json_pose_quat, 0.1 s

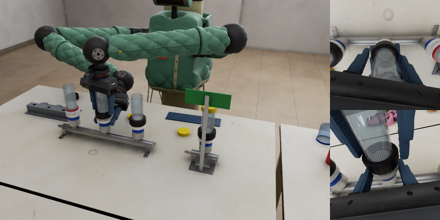R 901 3 89, 93 9 -36, 9 -100 0, 51. L 902 3 138, 0 0 -100, -23 -97 0, 65. Base. Camera 1670 494 612, -83 -28 -48, -33 95 1
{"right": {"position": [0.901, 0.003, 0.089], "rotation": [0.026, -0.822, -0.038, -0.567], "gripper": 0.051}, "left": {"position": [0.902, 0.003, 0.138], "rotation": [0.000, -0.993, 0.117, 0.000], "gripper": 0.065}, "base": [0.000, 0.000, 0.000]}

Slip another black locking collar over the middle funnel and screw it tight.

{"right": {"gripper": 0.040}, "left": {"position": [0.901, 0.003, 0.138], "rotation": [0.001, -0.990, -0.144, 0.000]}}
